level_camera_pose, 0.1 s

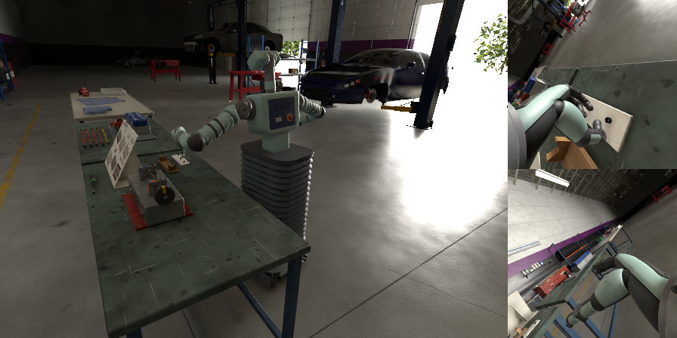R 56 517 2125, -85 5 -52, -53 -9 84, 81, tips 13 -10 103, 18 89 104, 3 90 105. L -436 622 1671, -7 100 -1, 13 0 -99, 11, tips 14 -23 91, 14 -57 92, 5 -36 62. Base. Camera 666, 1 38 92, 100 -2 0
R514629781415505448447491584081t500500500i500500500m500500500 L391656668493600499513500401011t500500500i500500500m500500500 B500500500

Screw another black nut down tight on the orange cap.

L391655668500600500516500401012m500500499
